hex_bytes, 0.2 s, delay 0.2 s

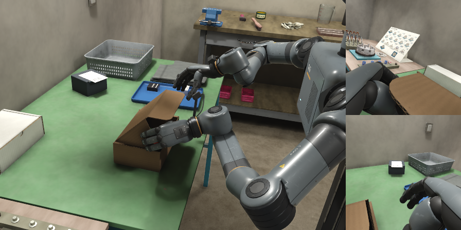R 65 521 1121, -51 83 -22, -50 -9 86, 64, tips 17 6 124, 27 87 125, 6 87 125, -16 87 121. L -48 566 874, -70 55 45, 61 15 78, 0, tips 17 -40 124, 25 -59 125, 6 -55 124, -13 -56 120. Base. Camera 1548, 2 49 87, 100 -5 0

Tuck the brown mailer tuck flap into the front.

87B84C7648DC70A6CD552800800800800800800800800800800800800800800800800800800FFF800800800800800800800800800800800800800800800
